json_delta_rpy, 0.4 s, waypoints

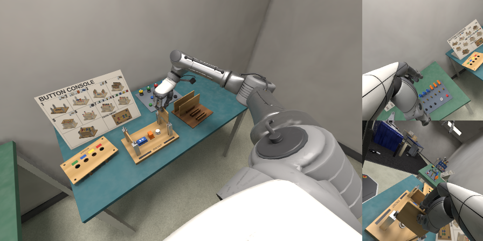R 622 -329 989, 3 16 -99, -10 98 16, 1, tips 18 44 131, 24 62 134, 5 61 133, -11 43 71. L 367 530 1380, 0 0 -100, -100 0 0, 104, tips 9 10 133, 25 -112 135, 7 -113 135, -11 -113 131. Base. Head -38 47. Camera 117 -48 1513, 53 -42 -73, -62 -79 0

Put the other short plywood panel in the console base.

{"right": {"position": {"x": -1.2, "y": -0.1, "z": -9.0}, "grip": 0.00, "thumb": {"thumb_x": 2.8, "thumb_y": 12.1, "thumb_z": -4.8}, "index": {"index_x": -0.6, "index_y": -6.3, "index_z": -2.2}, "middle": {"middle_x": 0.0, "middle_y": -4.9, "middle_z": -2.4}, "ring": {"ring_x": 0.0, "ring_y": 0.3, "ring_z": 0.0}}, "left": {"position": {"x": -0.3, "y": -0.1, "z": 0.1}}, "base": {"forward": -0.1, "left": 0.1, "turn_left": 0.0}, "head": {"pan": 0.1, "tilt": 0.0}}
